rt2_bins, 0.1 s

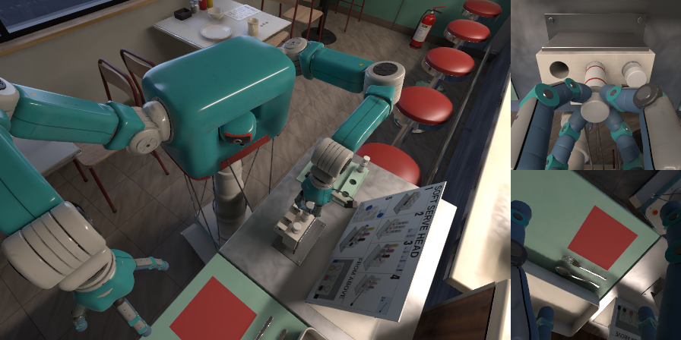R 358 -477 1199, 0 0 -100, 0 100 0, 126, tips 0 -73 123, 72 0 123, 0 72 123, -72 0 123. L 409 -12 1050, -2 0 -100, 83 -56 -2, 18, tips 0 14 122, 14 0 122, 0 -17 122, -17 0 122. Base. Camera 578 -403 1699, -44 43 -79, 66 75 4

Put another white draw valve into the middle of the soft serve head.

0 128 128 128 128 128 128 0 128 128 128 128 128 128 128 128 128 128 128 128 128 128 120 128 128 128 249 128 126 126 126 128 126 128 130 126 131 128 126 128 128 128
